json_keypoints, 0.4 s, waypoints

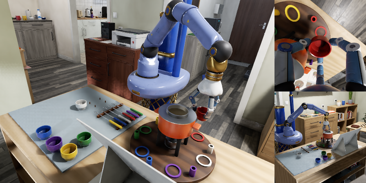R 328 474 156, -1 -1 -100, -6 100 -1, 51, tips 0 -35 146, 29 17 146, -29 16 146. Base. Camera 997 620 531, -72 -54 -44, -62 79 6
{"arm": {"points": [329.3, 475.3, 276.1, 330.2, 437.9, 156.7, 326.0, 509.2, 155.6], "thumb": [0.0, -34.6, 146.0], "index": [29.0, 16.6, 145.8], "middle": [-28.7, 16.4, 145.8]}, "base": [0.0, 0.0, 0.000]}

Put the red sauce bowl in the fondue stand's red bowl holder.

{"arm": {"points": [327.4, 476.4, 198.6, 328.1, 447.4, 78.8, 324.7, 503.7, 78.5], "thumb": [0.0, -23.5, 142.8], "index": [14.7, 7.6, 140.7], "middle": [-14.7, 9.3, 140.8]}}
